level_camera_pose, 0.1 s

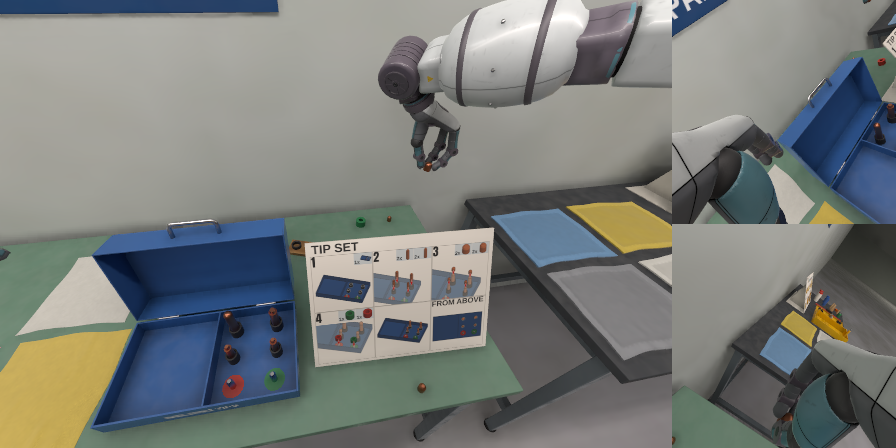R 243 327 613, 0 100 0, 98 0 19, 7, tips 22 43 152, 29 66 153, 5 74 154. L -553 292 196, -1 100 1, -28 1 -96, 119, tips 22 14 152, 30 -130 154, 6 -130 154. Base. Head -10 42. Camera 649, 0 67 74, 100 0 0
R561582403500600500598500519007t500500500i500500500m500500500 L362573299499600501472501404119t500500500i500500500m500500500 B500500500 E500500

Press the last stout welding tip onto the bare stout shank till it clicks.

R553579396500600499595500532000t500511497i500496498m501493497
